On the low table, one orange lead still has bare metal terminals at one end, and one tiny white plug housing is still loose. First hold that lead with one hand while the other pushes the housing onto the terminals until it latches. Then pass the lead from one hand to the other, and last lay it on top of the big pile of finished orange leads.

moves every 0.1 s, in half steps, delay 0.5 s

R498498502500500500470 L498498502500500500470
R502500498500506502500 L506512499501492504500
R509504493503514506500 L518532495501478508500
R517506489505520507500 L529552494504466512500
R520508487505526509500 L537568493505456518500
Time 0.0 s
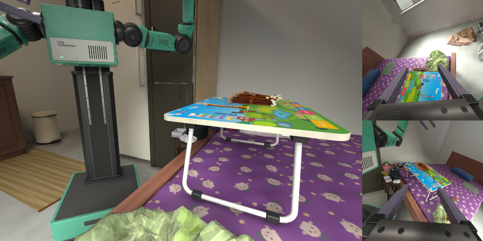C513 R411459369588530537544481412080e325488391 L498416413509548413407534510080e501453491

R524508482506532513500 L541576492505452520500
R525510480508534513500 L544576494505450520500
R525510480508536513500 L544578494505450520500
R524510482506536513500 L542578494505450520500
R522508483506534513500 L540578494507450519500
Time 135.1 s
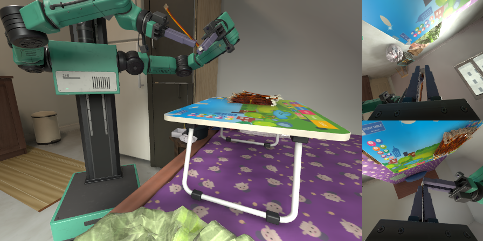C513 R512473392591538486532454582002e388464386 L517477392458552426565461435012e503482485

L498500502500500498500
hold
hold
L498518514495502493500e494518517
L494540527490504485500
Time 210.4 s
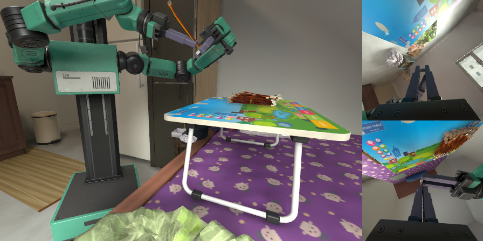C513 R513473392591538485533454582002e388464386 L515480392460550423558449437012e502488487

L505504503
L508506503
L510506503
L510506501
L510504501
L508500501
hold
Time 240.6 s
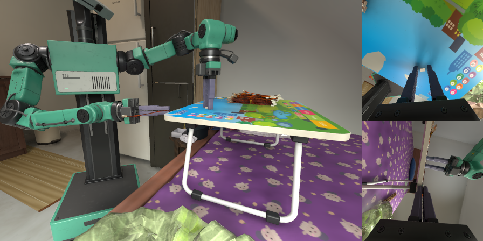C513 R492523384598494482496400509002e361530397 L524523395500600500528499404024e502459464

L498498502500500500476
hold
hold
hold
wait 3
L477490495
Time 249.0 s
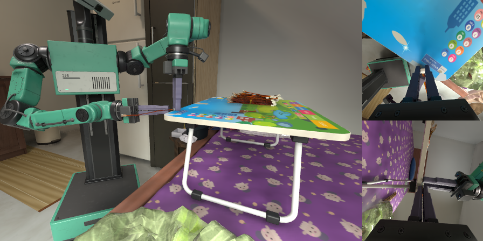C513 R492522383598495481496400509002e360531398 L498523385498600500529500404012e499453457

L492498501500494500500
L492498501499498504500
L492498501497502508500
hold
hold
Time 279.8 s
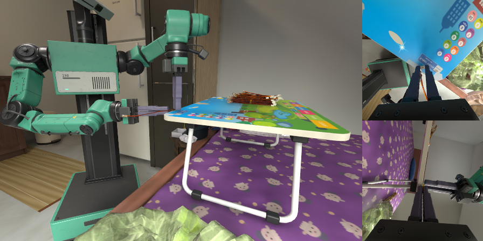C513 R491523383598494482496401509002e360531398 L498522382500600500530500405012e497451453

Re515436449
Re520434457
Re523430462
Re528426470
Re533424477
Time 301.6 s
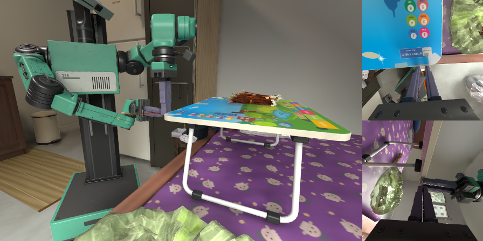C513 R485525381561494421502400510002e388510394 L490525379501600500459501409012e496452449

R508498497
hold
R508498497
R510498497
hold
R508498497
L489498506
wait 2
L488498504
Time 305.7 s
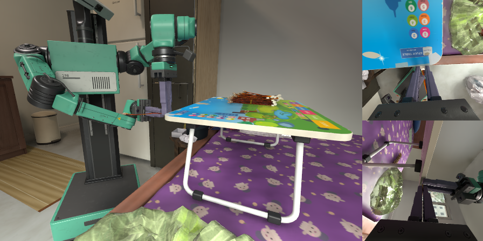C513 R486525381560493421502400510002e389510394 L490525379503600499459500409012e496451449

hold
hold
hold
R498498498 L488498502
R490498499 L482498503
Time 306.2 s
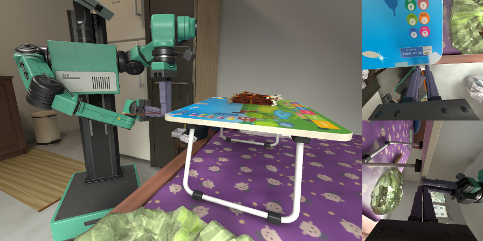C513 R486525381561494421502400510002e389510394 L490525379502600500459501409012e496451449

R484496500500500500500 L474496504500502502500e501504496
R478496501 L470496502e499504494
R472498502 L464498503
R468498501 L460498504500502502500
R466498501500500500500 L456498504
R466498501 L456498504
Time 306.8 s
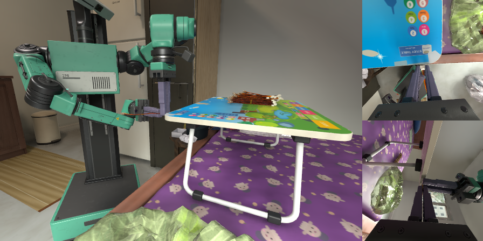C513 R484525381561494421502400510002e387510393 L489525379501600500459501409012e496451449

R466496501 L456498504
R466496501498502500500e484494486 L456496504502502502500
R466498501 L456498504
R466498501 L456498504
R466498501500500500500 L456498504
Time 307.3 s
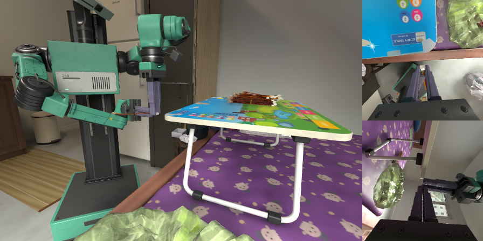C513 R476525382561494421502400509002e382511389 L480525379502600500458501409012e495450448

R466498501 L456498504500502502500
R466498501 L456498504
R468498501500502500500 L458498504501502504500e494500489
R472498502 L462498504e497502490
R476498501 L466498505e495500491
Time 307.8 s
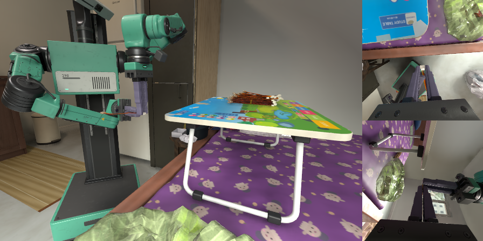C513 R466525382560494420503401510002e377511385 L470525380502600501457501410012e493448445

R482498501 L472498504
R488498500 L478498503
R494498499 L486498502500502502500
L490498503
R502498500
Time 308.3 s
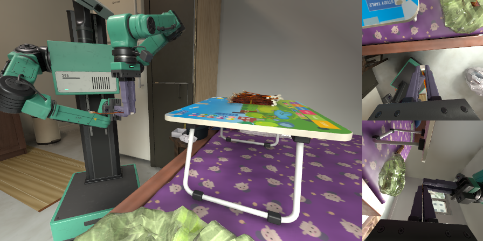C513 R457525383558494419503401510002e371511383 L461525380501600501456501410012e490446443

hold
hold
hold
R502502500 L494502503
R502510500e502510500 L494510503e502514498
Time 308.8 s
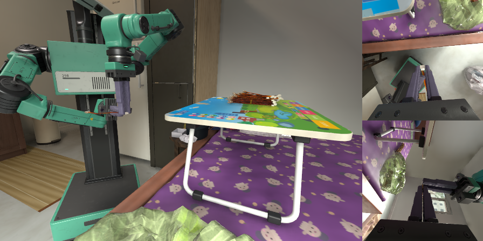C513 R453525383558494419503401510002e369511382 L458525380501600500455501411012e489446442

R504520499e502520498 L494520503e500526498
R504528497e500528498 L494528501e500532498
R502534498e500534498 L492534501e500538498
R502540500e500540500 L492540503e500544498
R502548500e500544502 L494548503e501546496
R504548499e500542502 L494548503e501544496
R504542499e500540500 L494542503e500542498
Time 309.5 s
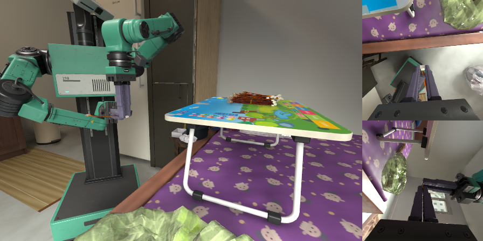C513 R453529383558494419503401510002e369514382 L458529381501600500455501411012e489449442

R502540500e500540500 L492540503e500542498
R502536500e500538498 L492536503e500542498
R504538497e500538498 L494538501e500542498
R504540497e500540498 L494540501e500542498
R502542500e500540500 L494542503e500544498
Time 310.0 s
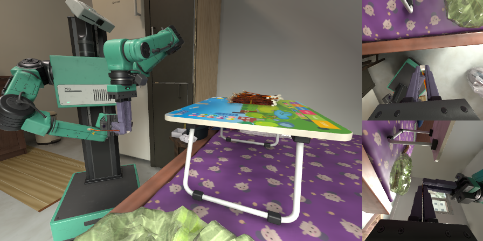C513 R453541383558494419503401510002e369525382 L458542380501600500455501411012e490460441

R502538500e500538500 L492538503e500542500
R504534499e500538498 L494534503e500542500
R504538497e500540498 L494538501e500544498
R504542497e500540500 L494542501e500544498
R502540500e500538500 L494540503e500542498
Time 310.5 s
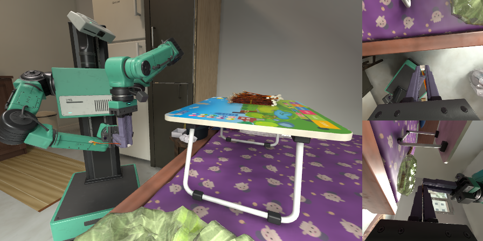C513 R453553383558494419503401510002e369537382 L458553380501600501455501411012e489471441

R502538500e500538500 L492538503e502542498
R504536499e500538500 L494536503e500542498
R504538497e500538500 L494538501e500542498
R504536497e500536498 L494536501e500540498
R504536499e500536498 L494536503e500540498
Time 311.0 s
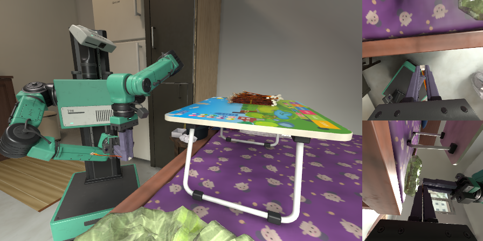C513 R453565383558494419503401510002e369550382 L458566381501600501455501411012e489485441

R504538499e500538500 L494538503e500540500
R502538500e500538498 L494538503e500542498
R502536498e500538498 L494536501e500542498
R504538497e500538498 L494538501e500542498
R504540499e500540500 L494540501e500542498
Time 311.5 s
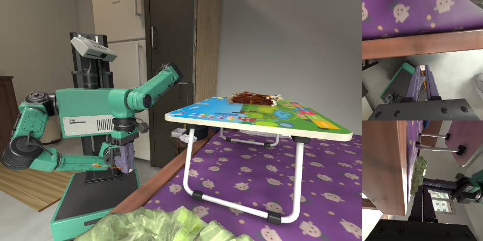C513 R453575383558494419503401510002e369559382 L458575380501600501455501411012e490494441

R504538499e500540500 L494538503e500542498
R504536499e500538498 L494536503e500542500
R502530500e499536496 L494530503e500542500
R502524498e499530496 L494524501e500536502
R504514497e500518498 L494514501e500524500
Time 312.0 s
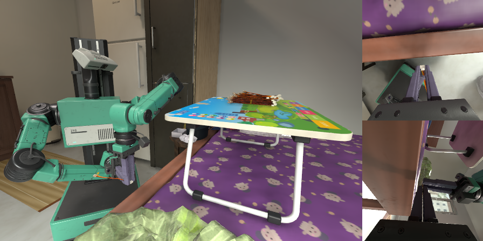C513 R453586383558494419503401510002e369570382 L458587380501600501455501411012e489505441

R504506499 L494506503e500510498
Le500502498
hold
hold
R506500497 L498500500
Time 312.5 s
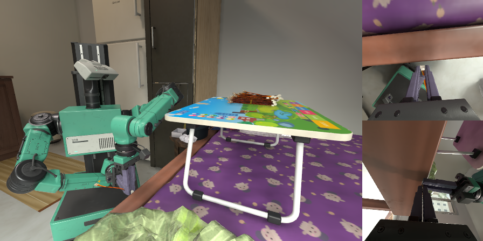C513 R453595383558494419503401510002e369581382 L458595380501600501455501411012e489516441

R509498495 L502500498
R513498494 L504498497
R511498494 L504498497
R511500494 L502500498
R511500494 L502500498
R510498497 L500498500
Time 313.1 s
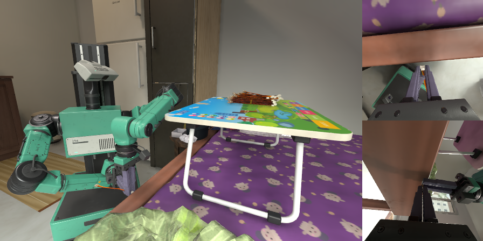C513 R454596383558494419503401510002e369582382 L458596380501600500455501411012e489517442

hold
hold
hold
L496498501
R506498497
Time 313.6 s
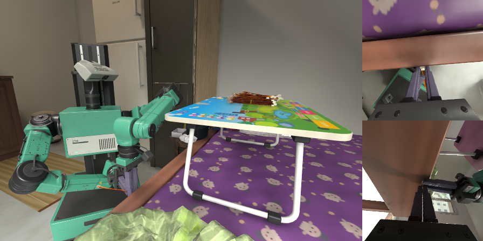C513 R456596382558494419503401510002e370581382 L460596379501600500455501411012e490517441

hold
hold
hold
R506500497
R508500497
hold
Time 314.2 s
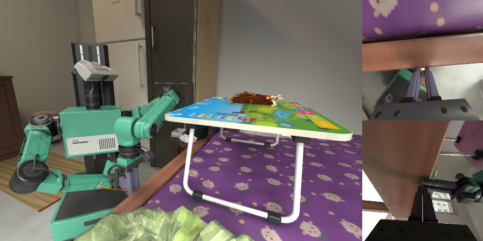C513 R456596382558494419503401510002e371581382 L461596379501600500455501411012e490517441

R510498497 L492500503
hold
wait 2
R511498494
hold
R513498494
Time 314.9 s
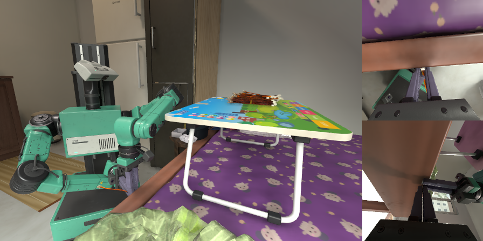C513 R457596382558494419503401510002e371581383 L461596379501600500455501410012e490517441

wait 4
R515498494
R517498491
R517498491
R517498491
hold
hold
hold
R517498491
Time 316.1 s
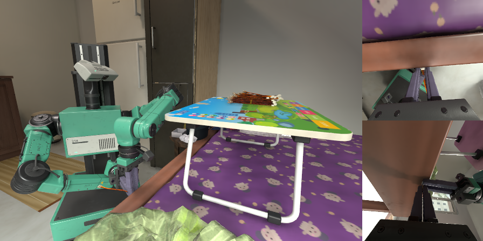C513 R457596381557494418503401510002e371582383 L461596379502600500455501410012e490517441

hold
R519498491
hold
hold
hold
hold
R521498489
hold
R523498489
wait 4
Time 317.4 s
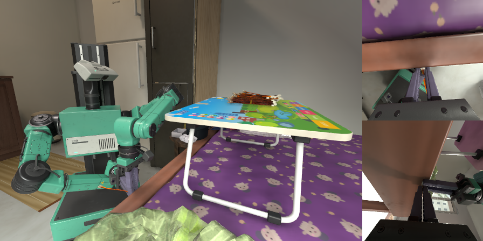C513 R457596381557494418503401510003e372582383 L461596379502600500455501410012e490517441

R517498491
R515498492
R513498494
R511498494
R509498495
R508498497
hold
L494498503
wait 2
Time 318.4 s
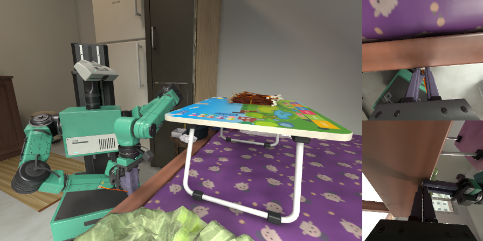C513 R458596381557494418503401510002e372582383 L461596379501600500456501410012e490517441

R504498497 L491498505
R502498500 L489498506
hold
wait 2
L490498503504500501500
L490498503506500499500
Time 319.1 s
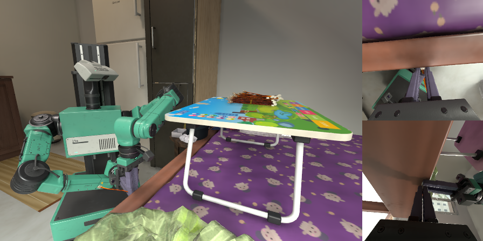C513 R457596381558494419503401510002e371581383 L460596379501600500456501410012e490517442

L490498503506500499500e496506486
L491498505506500499500e500512486
L490498503506500501500e499508490
hold
R506498497
hold
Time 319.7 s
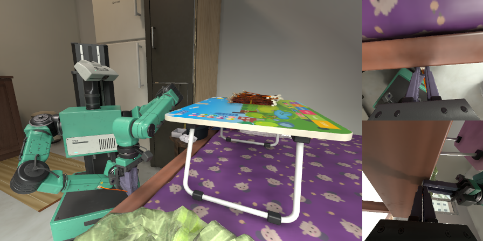C513 R457596381558494419503400510002e371582383 L460596379503600502456503410012e489517440

L492498503
L492498503495502505500
L492498503491502507500
L493498505489500510500
L490498503489500510500
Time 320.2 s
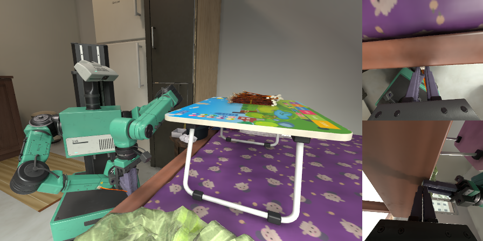C513 R457596381558494419503400510002e371582383 L460596379504600505456506410012e488518439

L490498503
hold
hold
L492498503505500503500
L490498503509500505500
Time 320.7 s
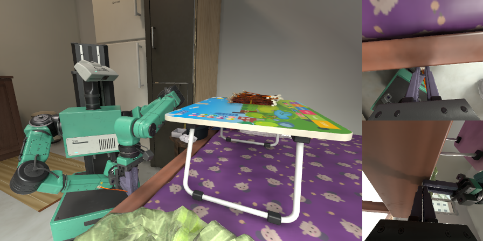C513 R457596381558494419503401510002e371582382 L460596379500600496456497410012e492519444

L490498503509500507500
L490498503509500507500
hold
hold
hold
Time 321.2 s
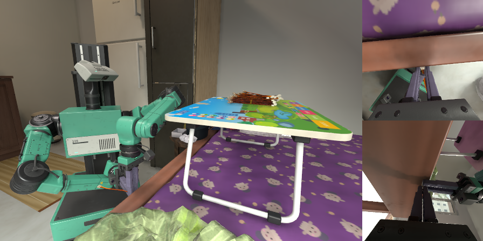C513 R457596381558494419503401510002e371582382 L460596379499600499456498410012e492519443

L492498503500502498500
L492498503497502492500
L493498505495500491500
L493498505495500491500
hold
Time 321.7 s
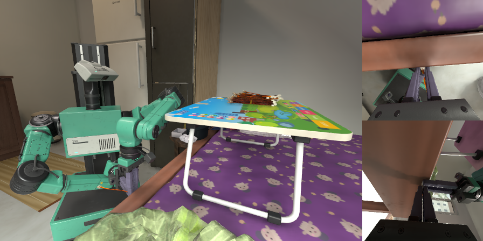C513 R457596381558494419503401510002e371582382 L460596379497600502456501410012e491520441

hold
hold
L490498503503498504500
L490498503503496506500
L490498503505494507500
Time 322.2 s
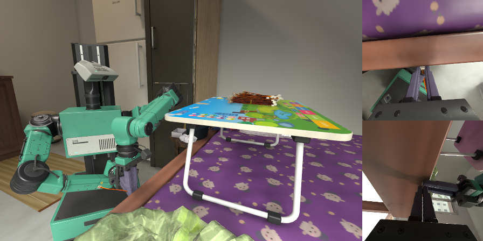C513 R457596381558494419503401510002e371582383 L460596379506600498456500410012e490517442

L492498503505494509500
hold
hold
hold
L490498503500504502500
L490498503500510502500
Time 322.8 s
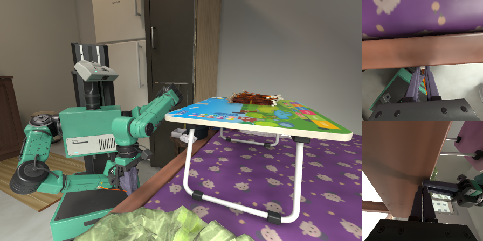C513 R457596381558494419503401510002e371582382 L460596379503600500459501409012e490518441

L493498505501512504500
L493498505501512504500
hold
L490498503
hold
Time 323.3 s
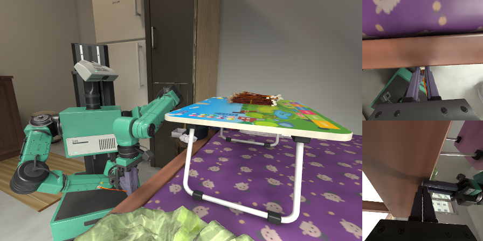C513 R457596381558494419503401510002e371582382 L460596379502600500458501409012e490518441

hold
L490498503502500502500
L490498503502496502500
L490498503501494504500
L490498503501494504500
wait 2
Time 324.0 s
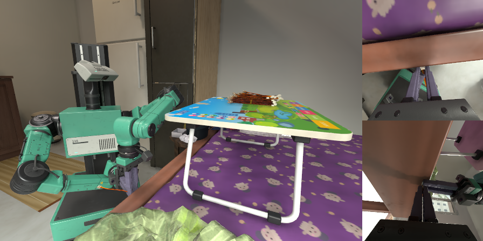C513 R457596381558494419503401510002e371582383 L460596379502600500452501412012e490518442

L492498503
L494498503
L496498501
L498498500
L498498500
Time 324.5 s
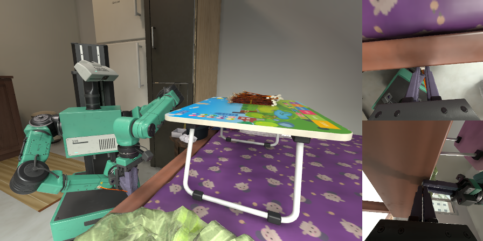C513 R457596381558494419503401510002e371582382 L460596379502600500455501410012e490518442

R502498500 L498498500
hold
hold
hold
hold
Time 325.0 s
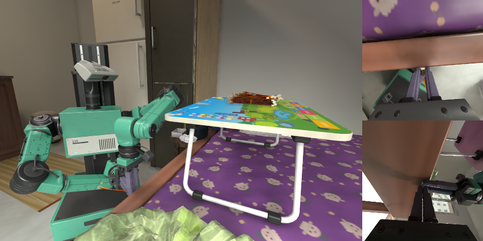C513 R457596381558494419503401510002e371582382 L461596379501600500456501410012e490518441

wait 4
R500498500
hold
R498498502
hold
L500498500
hold
hold
hold
R496498503
R494498503 L498498500
hold
R496498503
hold
hold
R502498500
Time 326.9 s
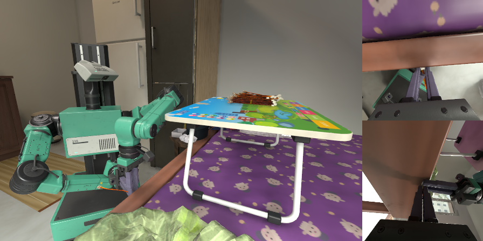C513 R457596381559494419503400510002e371581382 L460596379500600501456501410012e490518442

R504498499
R506498499
R506498497
hold
hold
hold
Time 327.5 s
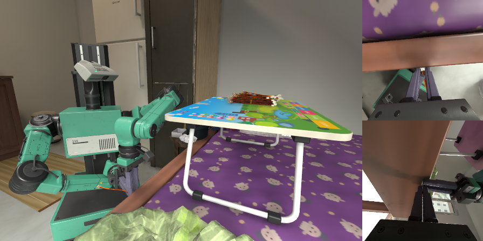C513 R457596381558494419503401510002e370581382 L461596379501600500456501410012e490518442

R508498497
hold
R508498497
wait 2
R509498495 L496498503
R511498494
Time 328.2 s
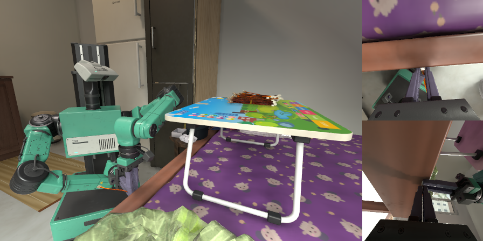C513 R457596381558494419503401510002e371582382 L461596379501600500456501410012e490518441

R513498494 L494498503
R515498494
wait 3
R513498494
hold
hold
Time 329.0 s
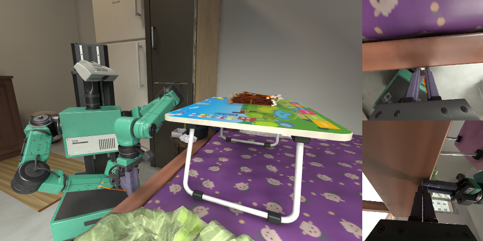C513 R457596381557494418503401510002e371582383 L461596379501600500456501410012e490518442

hold
hold
R515498492
hold
R517498491
hold
R517498491500496500500
hold
hold
hold
hold
R519498491
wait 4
R515498492
hold
hold
